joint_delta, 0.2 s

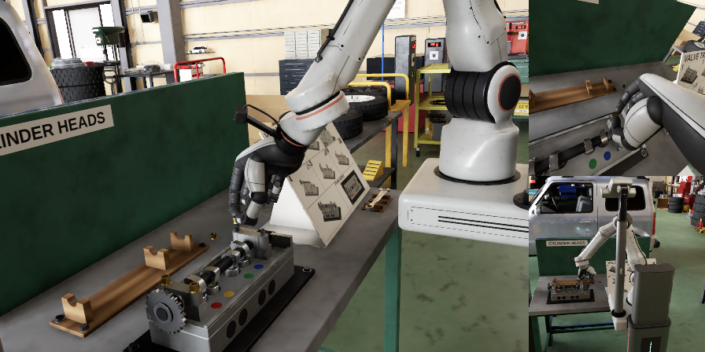R joints -59 16 126 -76 52 144, 445 363 132, 23 30 -93, 74 -67 -4, 0, tips 25 50 154, 26 81 156, 9 62 96, -14 59 85, -30 57 77. Torso joints 570. Base. Camera -13 1051 476, 47 -83 -29, -88 -48 -6

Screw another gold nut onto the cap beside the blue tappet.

R495514493496514521499t500503499i500497499m500500500r500500500l500500500 B500500500
